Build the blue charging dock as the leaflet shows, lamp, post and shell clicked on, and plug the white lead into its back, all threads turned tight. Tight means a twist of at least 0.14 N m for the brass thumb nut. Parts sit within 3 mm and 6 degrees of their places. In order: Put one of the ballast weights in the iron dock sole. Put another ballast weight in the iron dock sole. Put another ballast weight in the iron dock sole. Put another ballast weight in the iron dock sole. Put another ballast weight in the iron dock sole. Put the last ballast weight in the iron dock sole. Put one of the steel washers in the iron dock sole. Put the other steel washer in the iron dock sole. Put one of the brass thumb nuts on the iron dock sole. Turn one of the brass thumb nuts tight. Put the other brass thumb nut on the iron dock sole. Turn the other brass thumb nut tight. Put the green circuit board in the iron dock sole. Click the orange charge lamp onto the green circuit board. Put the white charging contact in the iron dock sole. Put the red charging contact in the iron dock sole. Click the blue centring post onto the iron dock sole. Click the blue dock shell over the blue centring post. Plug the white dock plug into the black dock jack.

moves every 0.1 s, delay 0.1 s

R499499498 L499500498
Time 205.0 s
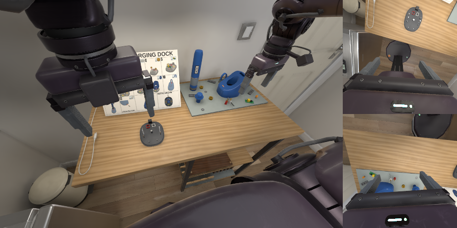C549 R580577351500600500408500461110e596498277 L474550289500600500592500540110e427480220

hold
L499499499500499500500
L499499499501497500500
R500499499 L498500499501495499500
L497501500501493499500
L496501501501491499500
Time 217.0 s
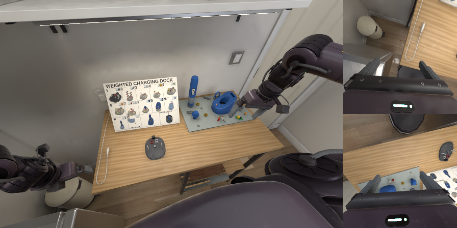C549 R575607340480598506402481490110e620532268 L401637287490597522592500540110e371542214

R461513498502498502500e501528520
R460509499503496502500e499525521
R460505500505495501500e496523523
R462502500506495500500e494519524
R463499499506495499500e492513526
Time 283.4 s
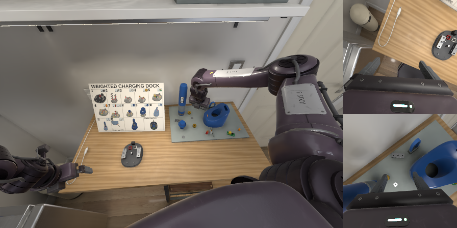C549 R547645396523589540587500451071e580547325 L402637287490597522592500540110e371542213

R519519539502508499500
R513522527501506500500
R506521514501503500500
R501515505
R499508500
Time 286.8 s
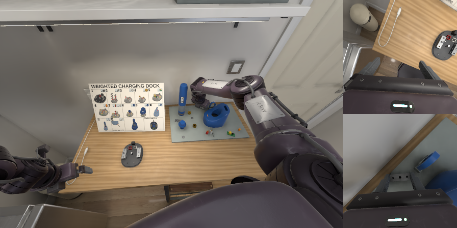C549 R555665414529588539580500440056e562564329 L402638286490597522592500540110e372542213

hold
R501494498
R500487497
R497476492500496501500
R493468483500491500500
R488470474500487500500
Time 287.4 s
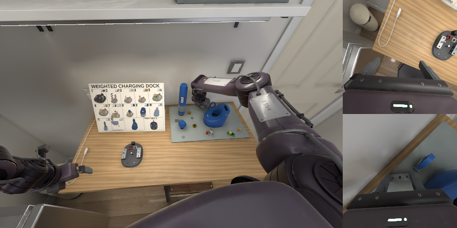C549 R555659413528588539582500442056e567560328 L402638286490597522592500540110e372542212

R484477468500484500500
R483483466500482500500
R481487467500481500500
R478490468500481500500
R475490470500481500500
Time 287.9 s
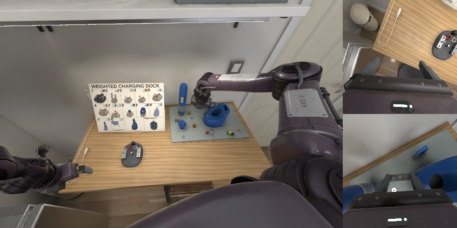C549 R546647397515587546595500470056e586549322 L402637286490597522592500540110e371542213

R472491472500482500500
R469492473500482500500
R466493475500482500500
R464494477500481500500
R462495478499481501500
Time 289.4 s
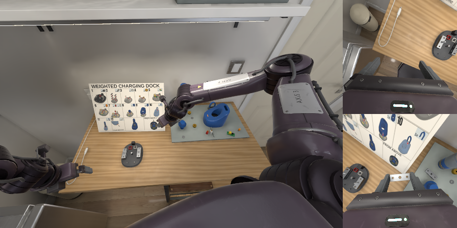C549 R485641358466587535571500570056e576546326 L402637287490597522592500540110e372542213

R464502474500481501500
R464502474500481501500e472500507
R464501475500482500500
R463501474500482500500
R463502473500482500500
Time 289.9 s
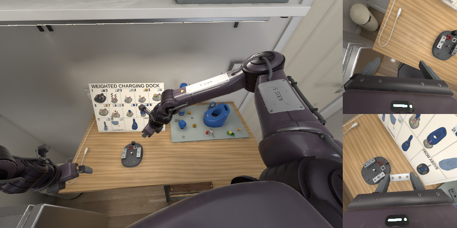C549 R464642344456588521542500591056e562546330 L402637287490597522592500540110e372542213

R464503473500481501500
R463503473500481501500
R464506472500482500500e462505499
R466510473500483500500e462506497
R474515480500487501500e469510496
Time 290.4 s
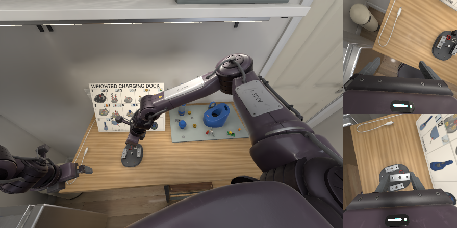C549 R443645329452588504508500600056e543549331 L402638286490597522592500540110e372542213

R485519488500492501500
R494514495500496501500
R501508498
R503503499
hold
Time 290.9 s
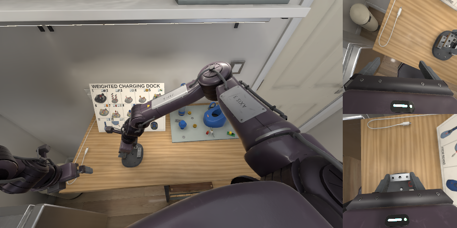C549 R435653323451587497493500600056e534554330 L402638287490597522592500540110e372542213

hold
hold
hold
hold
R503499501
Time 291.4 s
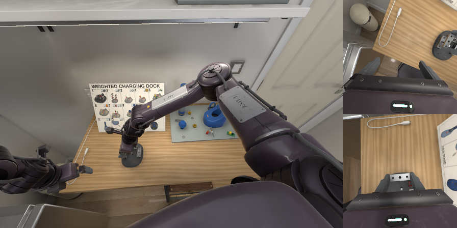C549 R435654323451587497493500600056e534554330 L402638287491597523592500540110e372542213

hold
hold
hold
R501501499
R500503499501499499500
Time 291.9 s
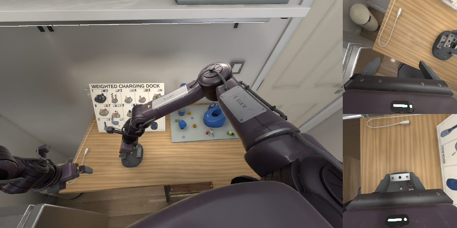C549 R435654323451587497493500600056e534554330 L402638287490597522592500540110e372542213

R501504499501498499500
R501505499
R501505499
R502503499
hold
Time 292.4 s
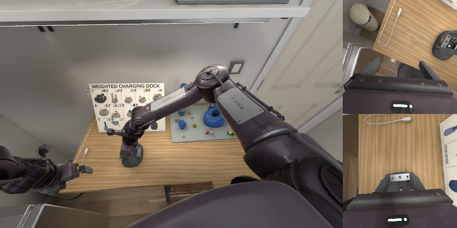C549 R435657323452588497492499600056e532555329 L402638287490597522592500540110e372542213

hold
R501499500
hold
R501501499
R501503499
R502505500
R502507500
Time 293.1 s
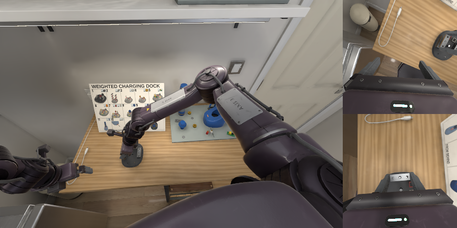C549 R435658323452588497492499600056e532556329 L402638287490597523592500540110e372542213

R501507499
R501505499
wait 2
R501501499500500500510
R501501499500500500508
hold
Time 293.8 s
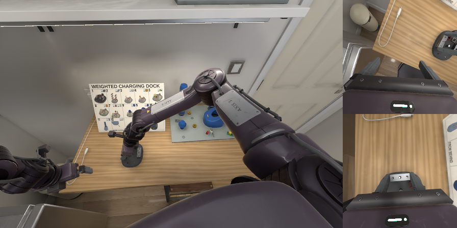C549 R435661323452588496492500600056e531558329 L402638287490597523592500540110e372542213

hold
R501499500
hold
hold
hold
R502488500
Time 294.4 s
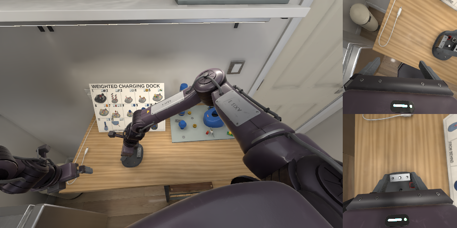C549 R435661323452588496492500600064e532558329 L402638287490597522592500540110e372542213

R502477500500501500500
R505477502500506500500
R509483504500512499500
R511489506500516498500
R512493508500518498500
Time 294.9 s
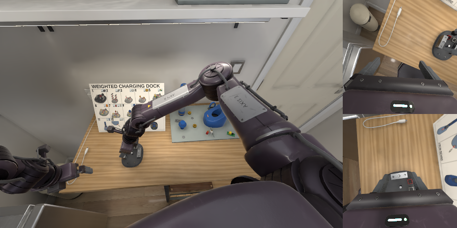C549 R437653324453588501501500600064e535554330 L402638287491597523592500540110e372542213

R513495509500519499500
R513497508500519499500
R513498507500519498500
R513498507499518498500e498500500
R513498507499518499500e498499499
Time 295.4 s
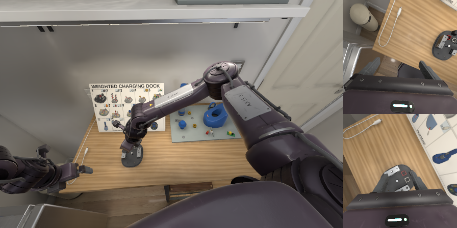C549 R443650329459590517536499593064e538554330 L402638287490597522592500540110e372542213

R514498507500519498500
R514499507499519498500
R514500507499518499500
R514499507499518499500
R514499506499519499500
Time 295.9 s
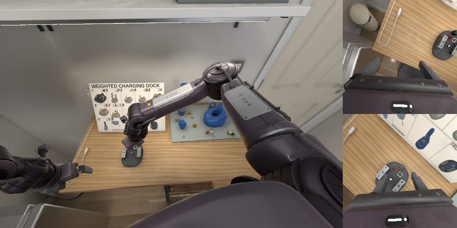C549 R450649333469591528567500575064e537554330 L402637287491597523592500540110e372542213

R514500506499519499500
R514500506499518499500
R514499506498518498500
R515499506498519498500
R515499505498519499500
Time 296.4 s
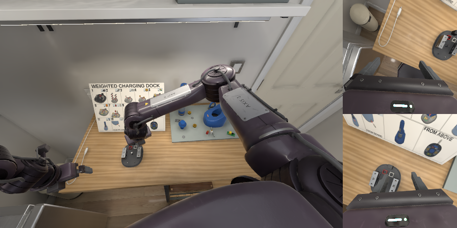C549 R457649337483592534589500546064e536556330 L402637287490597523592500540110e372542213

R515499505498518500500
R515499506498518500500e495498498
R515499506498519499500e491489499
R515498505498519499500e490485499
R515499504498518500500e494488499
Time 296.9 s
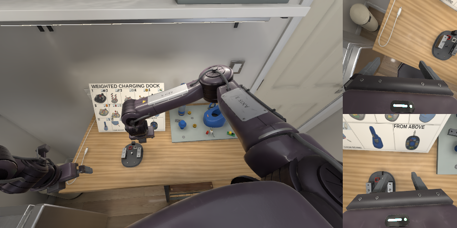C549 R465649340496594534599500511064e534555330 L402638287490597523592500540110e372542213

R515499504497518500500e496489498
R516498505497518500500e498491499
R516497505497518501500e502498501
R516498505497519501503e503500501
R516498504496519501500e502494500
